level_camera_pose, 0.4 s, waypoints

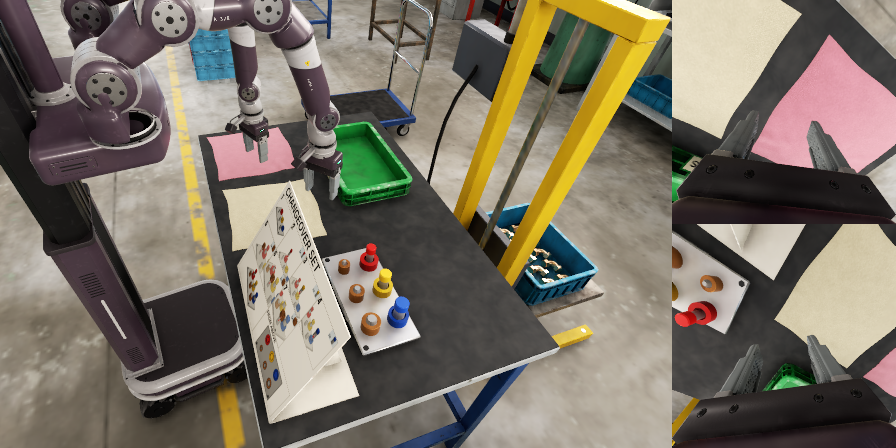R -3 698 837, 1 100 0, -89 1 46, 63. L -220 775 1102, 1 100 1, -68 0 74, 68. Base. Camera 1660, 4 70 71, 100 -5 0
R499674459501600500411501546063 L445694525501600501432500574068 B500500500

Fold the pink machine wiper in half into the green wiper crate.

R487679475501600500442501581063 L441695539501600501466500594068
